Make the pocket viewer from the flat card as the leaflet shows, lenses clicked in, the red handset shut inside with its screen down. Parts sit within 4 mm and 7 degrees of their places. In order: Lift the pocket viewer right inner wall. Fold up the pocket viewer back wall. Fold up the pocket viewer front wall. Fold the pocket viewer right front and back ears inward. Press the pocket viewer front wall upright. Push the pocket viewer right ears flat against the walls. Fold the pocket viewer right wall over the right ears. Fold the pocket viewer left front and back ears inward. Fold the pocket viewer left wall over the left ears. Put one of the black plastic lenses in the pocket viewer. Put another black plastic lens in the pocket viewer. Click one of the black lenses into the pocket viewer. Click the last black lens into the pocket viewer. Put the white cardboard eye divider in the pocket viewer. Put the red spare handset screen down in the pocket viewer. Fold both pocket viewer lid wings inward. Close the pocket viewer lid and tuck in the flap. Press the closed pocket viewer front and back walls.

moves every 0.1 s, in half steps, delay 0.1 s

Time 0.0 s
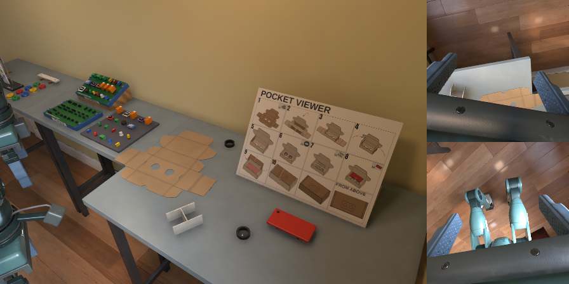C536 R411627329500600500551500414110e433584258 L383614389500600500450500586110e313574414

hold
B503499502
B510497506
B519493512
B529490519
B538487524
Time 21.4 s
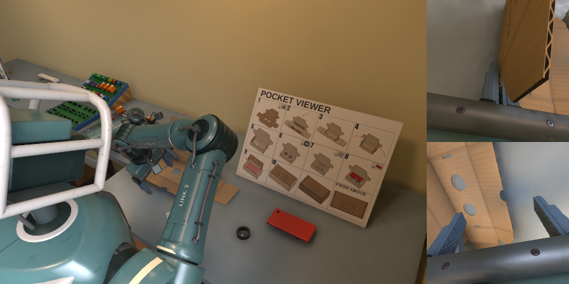C536 R446667435520594527445534424092e493591379 L456678473570549448441498419002e361653452

R500500500500500500460
R500500500500500500460
R500500500500500500462
hold
hold
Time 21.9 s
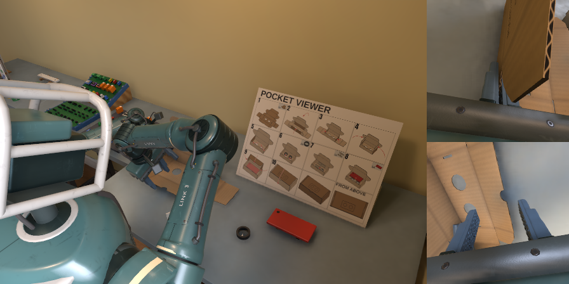C536 R446667435520594527445534424047e493591379 L456678473570549448441498419002e361653452

hold
hold
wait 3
R500502500
R497512504
R493524508500498500500
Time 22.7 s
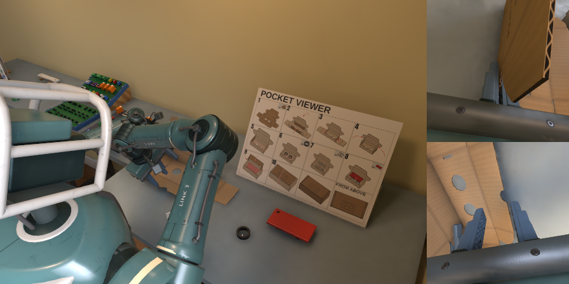C536 R446668435520594527445534424036e493591379 L456678473570549448441498419002e361653452

R491532509
R491534509500498500500
R492534511500498500500
R494532514500496500500
R500526518
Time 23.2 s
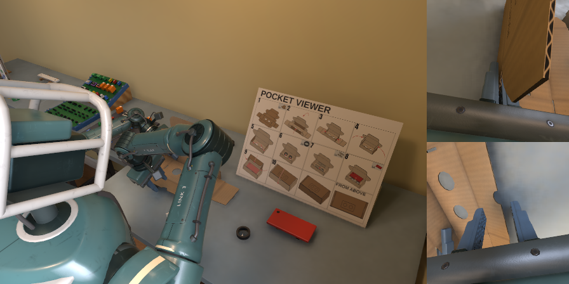C536 R444676438519594527446534423036e490595382 L456678473570549448441498419002e361653452

R511520521
R517512525
R518506527496500502500
R518496527487500509500
R521486528477502516500
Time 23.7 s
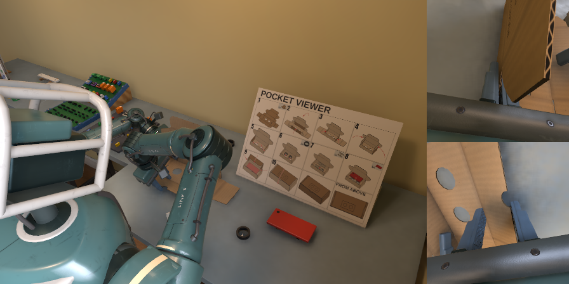C536 R447680444517596523446528421037e491602384 L456678473571549449442499419002e361653452

R521480528474502520500
R521480528477500516500
R522478529490500507500
R522478531504500498500
R525482537521500487500
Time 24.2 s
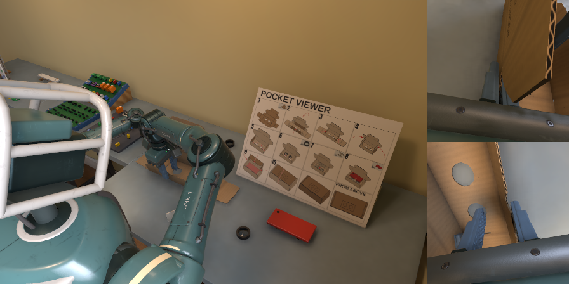C536 R452675451506599509444511418037e492607386 L456678473570549449442499419002e360653452

R529492539531500478500
R525506537528500479500
R522520529516500487500
R513518518
hold
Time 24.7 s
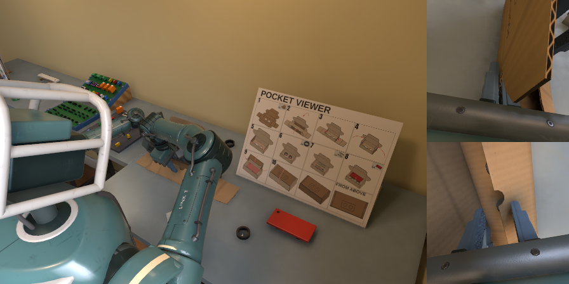C536 R457675459519594527447533422037e490605385 L456678473571549449442499419002e360653452

R504506503502500499500
hold
R504504503
hold
hold
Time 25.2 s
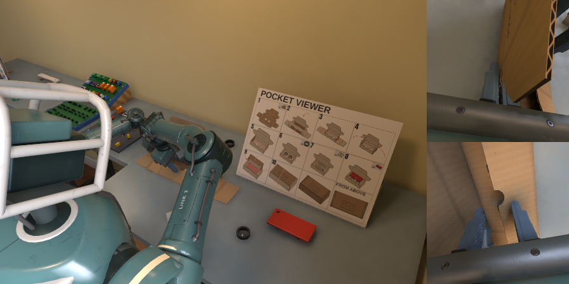C536 R458675460519594528447534422037e490605385 L456678473571549449442499419002e360653452

R497492490498502501500
R490480476495502503500
R486478460487500509500
R488478450480500514500
R503474447484500513500
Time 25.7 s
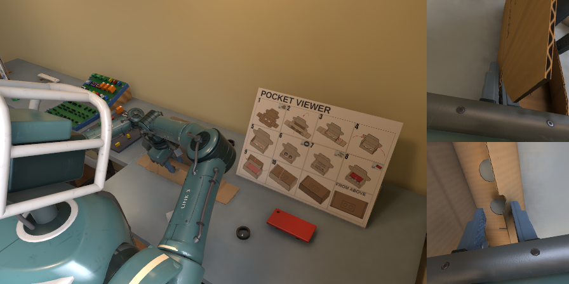C536 R455671452513597519445524420036e494602383 L456678473570549449442499419002e361653452

R516466447490500507500
R521466453495500503500
R519472461496500502500
R511484477
hold
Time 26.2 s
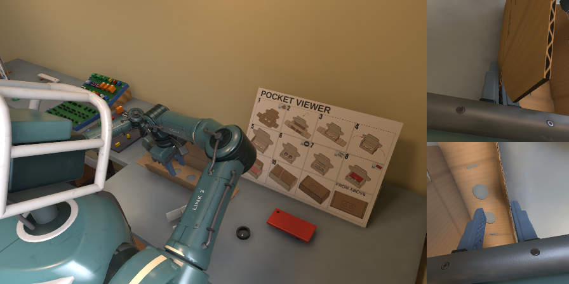C536 R460663441510598515444518419036e503596377 L456678473570549448441498419002e361653452

R500500500
hold
R502500499499500503540e501494497
R516502492503500510540
R535504485510500520540
